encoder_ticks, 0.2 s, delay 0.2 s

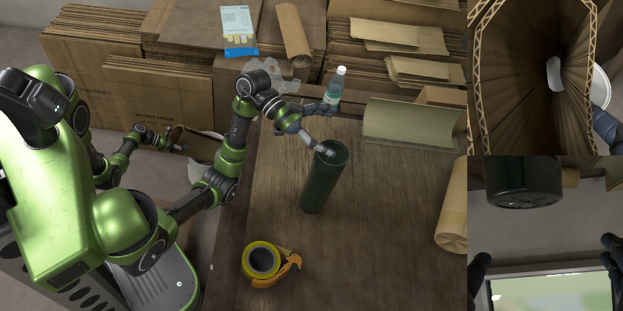R joints -19 52 108 -100 -107 -80, 627 -272 1085, 68 -68 -28, 71 71 1, 123, tips 0 -71 145, 12 70 147, -12 70 147. L joints 46 0 74 63 -80 11, 511 419 399, 80 8 -60, 8 -100 -3, 58, tips 0 40 146, 12 -35 146, -12 -34 147. Torso joints 299. Camera 78 -581 1781, 35 46 -82, 81 -59 2
1834,2636,3278,914,834,1140,123,0,-71,145,12,70,147,-12,70,147,2566,2045,2887,2770,1143,2176,58,0,40,146,12,-35,146,-12,-34,147,299

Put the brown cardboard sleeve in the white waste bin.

1832,2638,3268,913,833,1144,124,0,-71,146,12,70,147,-12,70,147,2555,2168,2535,2823,1254,1966,48,0,33,145,12,-33,146,-12,-33,147,298
